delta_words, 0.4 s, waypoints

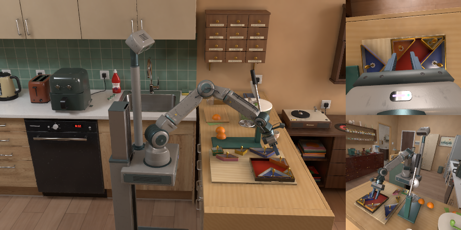R 590 996 1741, 46 89 -2, -3 0 -100, 37. Base. Camera 1108, 0 40 92, 100 1 0

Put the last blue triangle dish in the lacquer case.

R left 49 down 15 away 146 ccw 4 B500500500
